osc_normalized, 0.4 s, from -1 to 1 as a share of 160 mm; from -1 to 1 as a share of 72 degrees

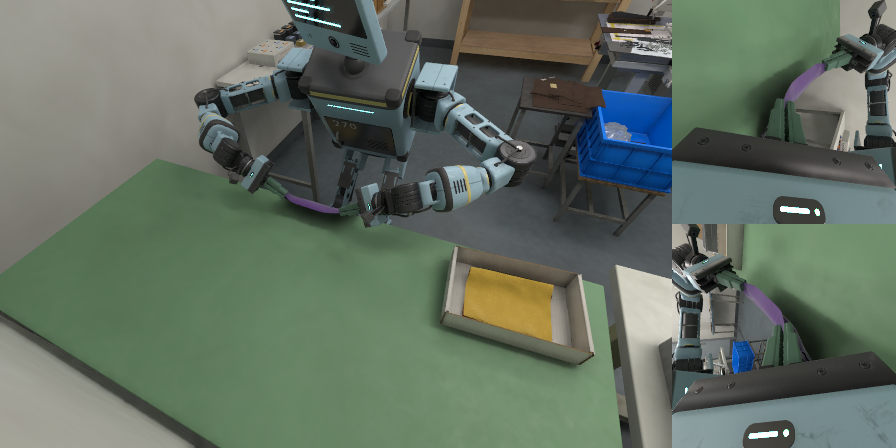R 495 -105 87, 0 85 -53, 49 -46 -74, 3. L 499 111 87, 1 -85 -53, -48 -47 74, 2. Base. Camera 1100 394 751, -60 -31 -73, -41 91 -5

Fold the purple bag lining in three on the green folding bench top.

[0.384, 0.001, -0.178, -0.068, 0.158, -0.105, 0.90, 0.382, -0.001, -0.189, 0.065, 0.160, 0.105, 0.91, 0.000, 0.000, 0.000]
